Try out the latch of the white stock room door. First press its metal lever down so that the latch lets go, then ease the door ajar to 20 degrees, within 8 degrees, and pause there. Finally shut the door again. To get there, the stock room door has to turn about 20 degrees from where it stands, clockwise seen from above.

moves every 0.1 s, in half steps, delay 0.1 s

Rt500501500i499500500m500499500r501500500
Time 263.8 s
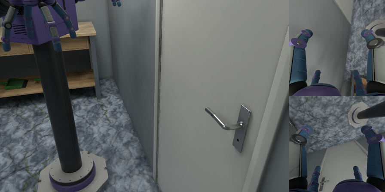C528 R415548443500600500571500570195t500390679i609500679m500609679r391500679 L472535633536593501459517411195t500610679i610500679m500390679r390500679

R510504494502500497500t500512500i488500500m500488500r512500500
R526510487504500493500
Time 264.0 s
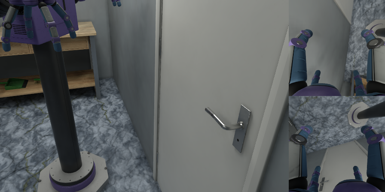C528 R416548443501600500571499570193t500393679i606500679m500606679r394500679 L472535633536593501459517411195t500610679i610500679m500390679r390500679

R549520475510498487500t500510500i489500500m500489500r511500500
R571528465514498480500t500506499i490500499m500490499r510500499
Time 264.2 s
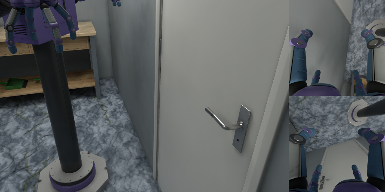C528 R420550440505600504571494570175t500402679i597500679m500597679r403500679 L472535633536593501459517411195t500610679i610500679m500390679r390500679

R585534457517498475500t500505500i489500500m500489500r511500500
R592538454518500473500t500505500i489500500m500489500r511500500
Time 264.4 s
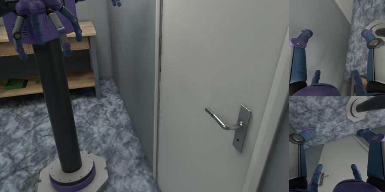C528 R427553437511599508570486570168t500405679i593500679m500593679r407500679 L472535633536593501459517411195t500610679i610500679m500390679r390500679

R592540456517500471500t500507500i488500500m500488500r512500500
R593542459515502470500t500508500i489500500m500489500r511500500
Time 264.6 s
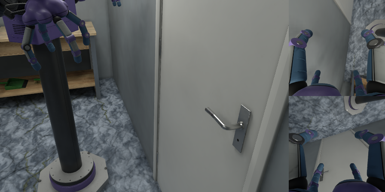C528 R436557433521597515568474569159t500408679i586500679m500586679r414500679 L472535633536593501459517411195t500610679i610500679m500390679r390500679

R590544460515502470500t500509500i489500500m500489500r511500500
R589544459515504467500t500509500i488500500m500488500r512500500
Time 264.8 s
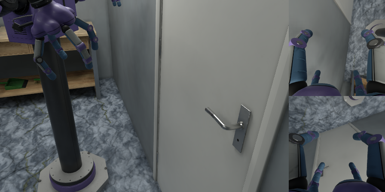C528 R446561429531593521565463567146t500413679i579500679m500579679r421500679 L472535633536593501459517411195t500610679i610500679m500390679r390500679

R586546460514506464500t500509500i488500500m500488500r512500500
R581548464513508461500t500509500i488500500m500488500r512500500
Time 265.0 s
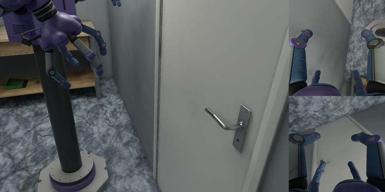C528 R457567424544586527559450563130t500420679i570500679m500570679r430500679 L472535633536593501459517411195t500610679i610500679m500390679r390500679

R575548467513510461500t500509500i489500500m500489500r511500500
R569546468511512460500t500509500i495500500m500495500r505500500
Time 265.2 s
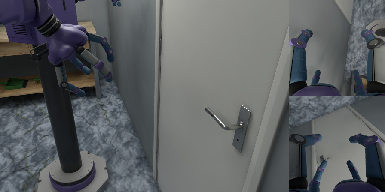C528 R465572421556578529554439558118t500426679i564500679m500564679r436500679 L472535633536593501459517411195t500610679i610500679m500390679r390500679

R558544471510514462500t500511500i496500500m500496500r504500500
R548538477508516466500t500511500
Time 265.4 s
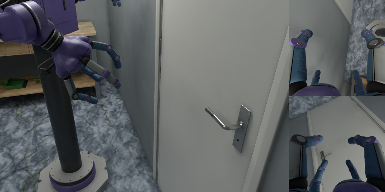C528 R472577418567568530548430553110t500432679i562500679m500562679r438500679 L472535633536593501459517411195t500610679i610500679m500390679r390500679

R539534481506516466500t500506499i487500498m500487498r513500498
R531532486505518468500t500504500i499500500m500499500r501500500
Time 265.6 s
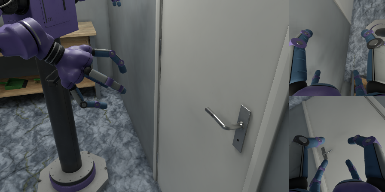C528 R475579416574562528544425550103t500437679i560500679m500560679r440500679 L472535633536593501459517411195t500610679i610500679m500390679r390500679

R525532489504520470500t500502500
R520530493503522471500
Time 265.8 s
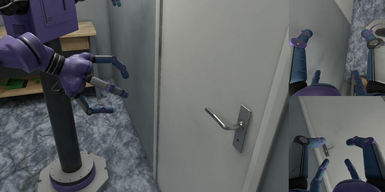C528 R479583414583550523537419545098t500439679i557500679m500557679r443500679 L472535633536593501459517411195t500610679i610500679m500390679r390500679

R515528495504526470500
R511526497503528471500
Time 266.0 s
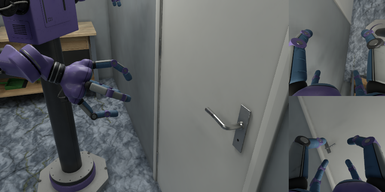C528 R481586414590541517532414541099t500440679i559500679m500559679r441500679 L472535633536593501459517411195t500610679i610500679m500390679r390500679

R505522499502530473500
R503514502503528479500
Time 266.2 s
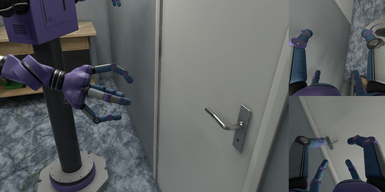C528 R482588413594532507528411537100t500440679i559500679m500559679r440500679 L472535633536593501459517411195t500610679i610500679m500390679r390500679

R501510503501522487500
R502508504501516491500
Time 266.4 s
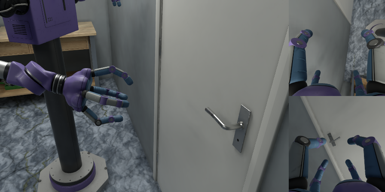C528 R482589413596527499526409534100t500440679i559500679m500559679r440500679 L472535633536593501459517411195t500610679i610500679m500390679r390500679

R505510503501514494500
R513510501502516492500
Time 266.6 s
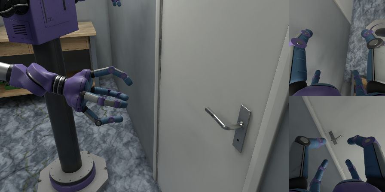C528 R482589413597525496525409533100t500440679i559500679m500559679r440500679 L472535633536593501459517411195t500610679i610500679m500390679r390500679

R523510504501518494500
R532514505503522495500
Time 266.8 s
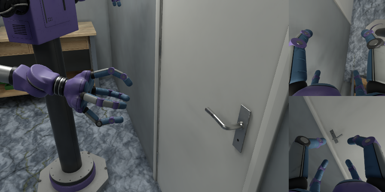C528 R482589412597522491524408531100t500440679i559500679m500559679r440500679 L472535633536593501459517411195t500610679i610500679m500390679r390500679

R543518509505522496500
R554522515506520497500
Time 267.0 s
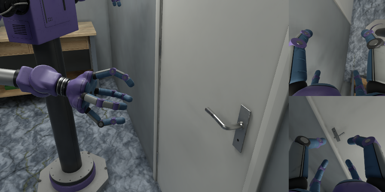C528 R485590411597520483524407528100t500440679i559500679m500559679r440500679 L472535633536593501459517411195t500610679i610500679m500390679r390500679

R562522517505516499500
R570518511504514500500
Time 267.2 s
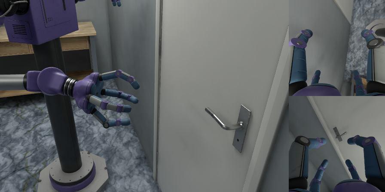C528 R491592412596520478525406525100t500440679i559500679m500559679r440500679 L472535633536593501459517411195t500610679i610500679m500390679r390500679

R576516505505512503500
R581516501506510506500
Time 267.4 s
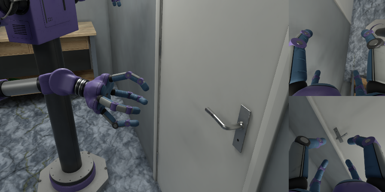C528 R497594413595520475526406523100t500440679i559500679m500559679r440500679 L472535633536593501459517411195t500610679i610500679m500390679r390500679

R592518500505508507500
R607520499507506508500
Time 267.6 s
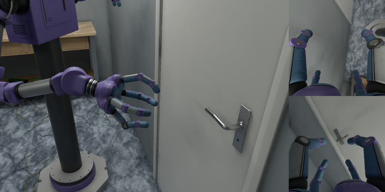C528 R506595413593523473529406520100t500440679i559500679m500560679r440500679 L472535633536593501459517411195t500610679i610500679m500390679r390500679

R613520501507504511500
R613518501506504513500
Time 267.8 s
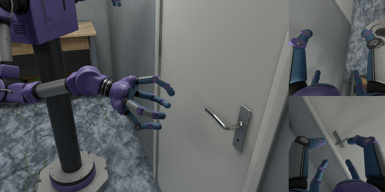C528 R520598413592528473533407517100t500440679i559500679m500560679r440500679 L472535633536593501459518411195t500610679i610500679m500390679r390500679

R606516501506502513500
R594514501505502512500
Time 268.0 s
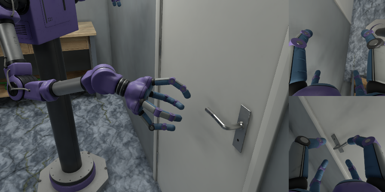C528 R532600414591533473537408515100t500440679i560500679m500560679r440500679 L472535633536593501459518411195t500610679i610500679m500390679r390500679

R567510500504502509500
R540506498503502506500
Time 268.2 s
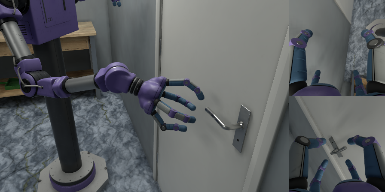C528 R540601415590536474540409513100t500440679i560500679m500560679r440500679 L472535633536593501459517411195t500610679i610500679m500390679r390500679

R517504494
hold
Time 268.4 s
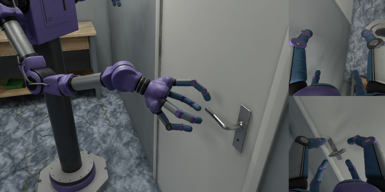C528 R543601414589537474542410513100t500440679i560500679m500560679r440500679 L472535633536593501459517411195t500610679i610500679m500390679r390500679

hold
hold
hold
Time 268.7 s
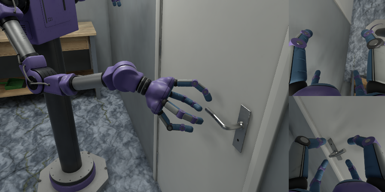C528 R542602414589537473542410512100t500440679i560500679m500560679r440500679 L472535633536593501459517411195t500610679i610500679m500390679r390500679

R498500499
R497500498
hold
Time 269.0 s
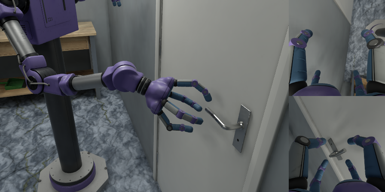C528 R542602414589537473542410512100t500440679i560500679m500560679r440500679 L472535633536593501459517411195t500610679i610500679m500390679r390500679

hold
hold
R509504496t500512500i488500500m500488500r512500500
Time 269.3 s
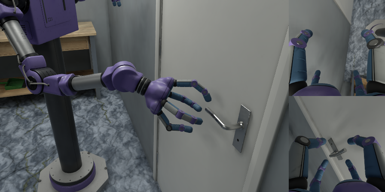C528 R542602414589537473542410512100t500440679i560500679m500560679r440500679 L472535633536593501459517411195t500610679i610500679m500390679r390500679

R521510491
R536516486t500512500i487500500m500487500r513500500
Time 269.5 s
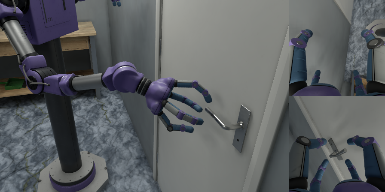C528 R543602413589537473542410512089t500446679i555500679m500555679r445500679 L472535633536593501459517411195t500610679i610500679m500390679r390500679

R545520482t500512500i487500500m500487500r513500500
R547520483t500512500i487500500m500487500r513500500
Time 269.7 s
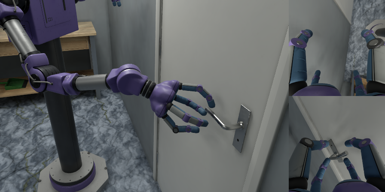C528 R547604412589537473542410512075t500453679i547500679m500547679r453500679 L472535633536593501459517411195t500610679i610500679m500390679r390500679

R542520487t500512500i487500500m500487500r513500500
R533524491t500503499i494500498m500494498r506500498
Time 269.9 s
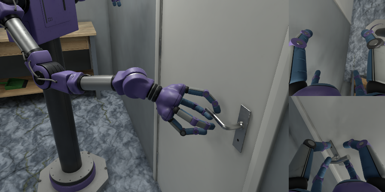C528 R552606410589537473542410512058t500461679i539500679m500539679r461500679 L472535633536593501459517411195t500610679i610500679m500390679r390500679

R526532492t500511496i483500493m500483493r517500493
R515542495t500503499i495500498m500494498r505500498
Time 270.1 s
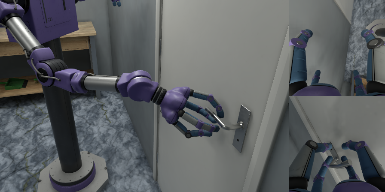C528 R556610409589537473542410512047t500465678i532500677m500532677r468500677 L472535633536593501459517411195t500610679i610500679m500390679r390500679

R506546497t500511497i486500495m500486495r514500495
R503550495t500498503i505500504m500505504r495500504
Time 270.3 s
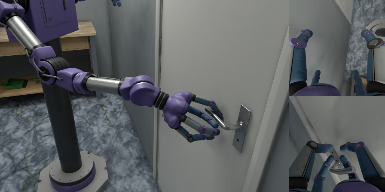C528 R557613409589537473542410512038t500470677i527500675m500528676r473500676 L472535633536593501459517411195t500610679i610500679m500390679r390500679

R501554491t500502499i497500499m500495498r503500499
R499556486t500495503i508500504m499504503r492500504
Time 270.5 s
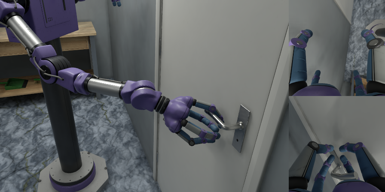C528 R558619408589537473542410513041t500471678i527500677m501531678r473500677 L472535633536593501459517411195t500610679i610500679m500390679r390500679

R501554482t500497501m499502501
R503546479m497502503
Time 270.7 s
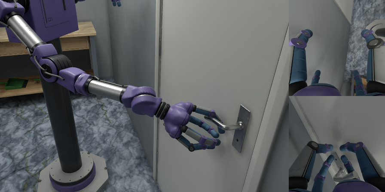C528 R558623407589537473542410513046t500469678i530500678m502534679r470500678 L472535633536593501459517411195t500610679i610500679m500390679r390500679

R501542478m497499501
R499530478502500501500m496496500
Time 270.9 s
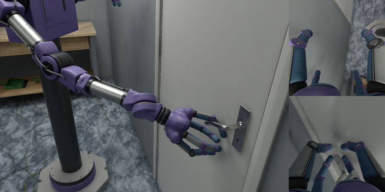C528 R559627405589537473541410514050t500468679i532500679m503538681r468500679 L472535633536593501459517411195t500610679i610500679m500390679r390500679

R494522483m495494498
R485514487503502502500m494493498
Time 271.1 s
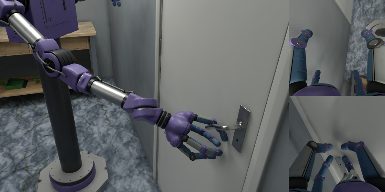C528 R559629404589537472542410514050t500468679i532500679m503537681r468500679 L472535633536593501459517411195t500610679i610500679m500390679r390500679

R473508487504504500500m494492498
R458506485504506500500m493492498
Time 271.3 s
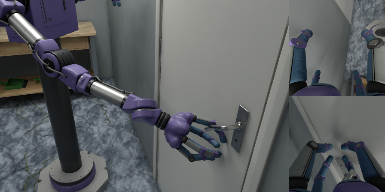C528 R557629403588537471542410514049t500468679i532500679m503536680r468500679 L472535633536593501459517411195t500610679i610500679m500390679r390500679

R445506484504508500500m493491498
R429506482504510500500
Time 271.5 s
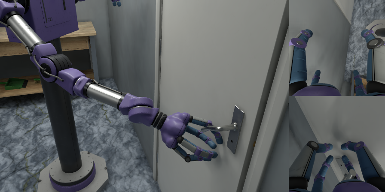C528 R552629402587537468543410513047t500468679i532500679m502535680r468500679 L472535633536593501459517411195t500610679i610500679m500390679r390500679

R419506483505512499500m493492498
R414506485505514499500m492492498
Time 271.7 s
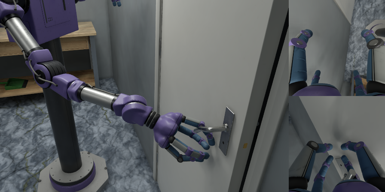C528 R546629401586537465543411511046t500468679i532500679m502533679r468500679 L472535633536593501459517411195t500610679i610500679m500390679r390500679

R413508487505514499500
R415508488504514500500m494494498
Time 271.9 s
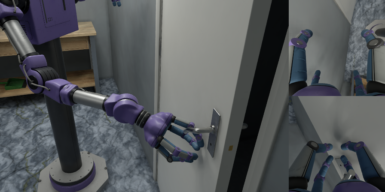C528 R535629400584537460544410508044t500468679i532500679m499531679r468500679 L472535633536593501459517411195t500610679i610500679m500390679r390500679

R415508490503512499500
R416508493503512499500m497496498
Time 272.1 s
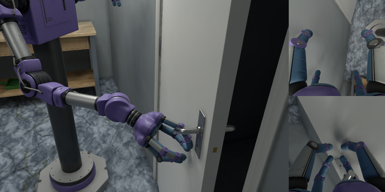C528 R527629399582537456544410506043t500468679i532500679m497530678r468500679 L472535633536593501459517411195t500610679i610500679m500390679r390500679

R415510495503514499500
R420510498504514500500m498497499
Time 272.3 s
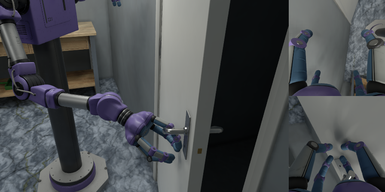C528 R518629399579537452544410504043t500468679i532500679m497530678r468500679 L472535633536593501459517411195t500610679i610500679m500390679r390500679

R427508499503512499500m499498499
R440508500503510499500m499498500
